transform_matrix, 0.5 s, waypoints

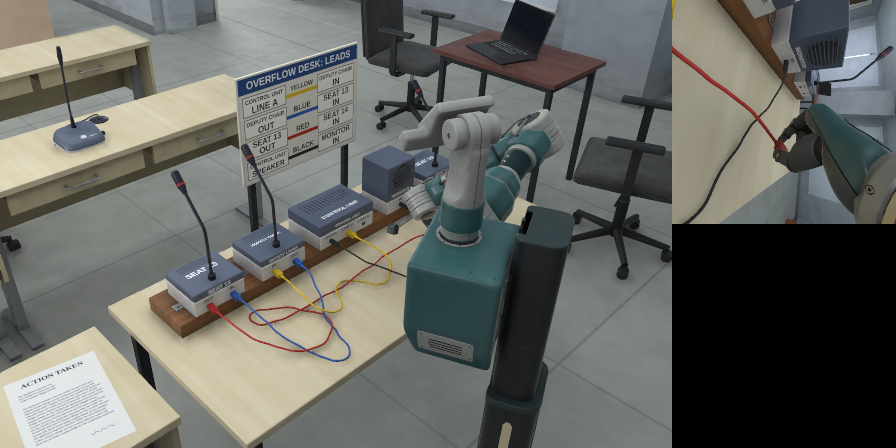R 197 -553 101, -51 -36 -78, 57 -82 1, 3, tips 15 34 125, 16 59 126, 7 45 62, -10 43 56, -22 42 51. Base. Camera -131 993 1128, 32 -77 -55, -92 -39 0
matrix: 0.642 0.575 -0.508 0.197 0.445 -0.818 -0.364 -0.553 -0.625 0.008 -0.781 0.101; gripper: 0.003; thumb: 0.015 0.034 0.125; index: 0.016 0.059 0.126; middle: 0.007 0.045 0.062; ring: -0.010 0.043 0.056; little: -0.022 0.042 0.051
base: 0.000 0.000 0.000

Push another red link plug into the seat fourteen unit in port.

matrix: 0.436 0.832 -0.344 0.206 0.647 -0.555 -0.522 -0.563 -0.625 0.004 -0.781 0.119; gripper: 0.000; thumb: 0.017 0.050 0.119; index: 0.018 0.043 0.120
